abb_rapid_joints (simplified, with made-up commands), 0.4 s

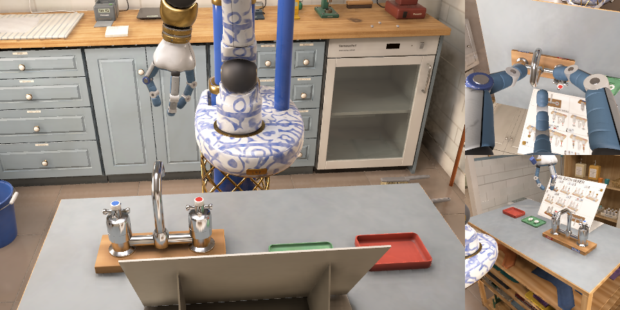R joints 7 5 -15 93 -7 80 -88, 420 -178 1165, -2 -15 -99, 39 91 -15, 38, tips 0 -32 147, 22 12 147, -22 12 147. Torso joints 531. Base. Camera 1412 -102 1616, -86 5 -51, 6 100 -1
MoveAbsJ [6.9,5.2,-15.3,93.0,-7.2,79.8,-88.2], v10, fine, tool0;
g_MoveTo 38.2;
Set_thumb [0.0,-31.6,146.6];
Set_index [21.6,12.3,146.6];
Set_middle [-21.6,12.3,146.6];
Set_torso [530.8];
Set_base [0.0,0.0,0.0];

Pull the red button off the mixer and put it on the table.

MoveAbsJ [22.0,14.5,7.5,86.0,-2.4,79.1,-74.6], v300, fine, tool0;
g_MoveTo 29.8;
Set_thumb [0.0,-24.7,146.3];
Set_index [17.8,10.4,146.0];
Set_middle [-17.8,10.4,146.0];
Set_base [0.0,-0.1,0.0];
